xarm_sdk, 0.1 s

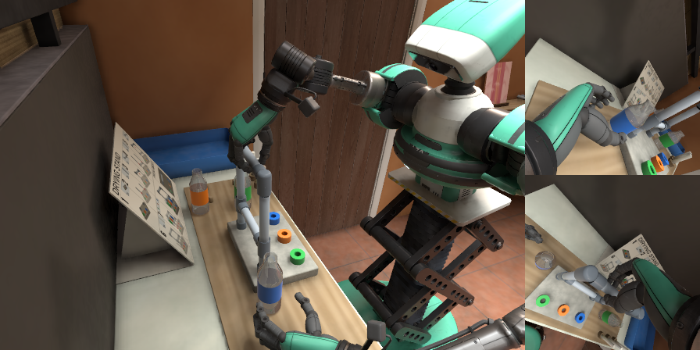R 592 -16 309, -20 -22 -95, 98 -6 -20, 17, tips 15 32 124, 24 63 125, 7 64 126, -10 43 56, -22 41 51. L 613 179 89, -3 -100 -8, -100 4 0, 68, tips 15 -5 124, 21 -88 125, 3 -88 125, -13 -88 122, -27 -91 109. Camera 811 553 639, -33 -79 -51, -92 38 1
right.set_servo_cartesian([592.2, -16.3, 309.0, -168.4, 13.2, 89.2])
right.set_gripper_position(149)
right.move_thumb(15.1, 31.8, 124.2)
right.move_index(24.2, 63.4, 125.1)
right.move_middle(7.0, 64.0, 125.5)
right.move_ring(-9.8, 42.6, 55.8)
right.move_little(-21.7, 41.3, 50.7)
left.set_servo_cartesian([612.8, 178.9, 89.5, -178.2, -85.4, -93.8])
left.set_gripper_position(606)
left.move_thumb(14.8, -4.9, 124.3)
left.move_index(20.9, -88.4, 125.4)
left.move_middle(3.5, -88.3, 125.1)
left.move_ring(-12.9, -88.4, 121.8)
left.move_little(-27.4, -90.7, 108.7)

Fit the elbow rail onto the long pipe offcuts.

right.set_servo_cartesian([592.4, -17.0, 308.8, -168.4, 13.2, 89.2])
right.set_gripper_position(20)
right.move_thumb(16.1, 43.8, 120.2)
right.move_index(23.2, 57.4, 123.1)
right.move_middle(6.0, 57.0, 122.5)
right.move_ring(-9.9, 42.8, 55.4)
right.move_little(-21.2, 40.9, 51.2)
left.set_servo_cartesian([612.7, 178.8, 89.6, -178.2, -85.4, -93.8])
left.set_gripper_position(607)
left.move_thumb(14.9, -4.4, 124.2)
left.move_index(20.9, -88.6, 125.3)
left.move_middle(3.5, -88.4, 125.1)
left.move_ring(-12.9, -88.6, 121.8)
left.move_little(-27.1, -90.3, 108.4)
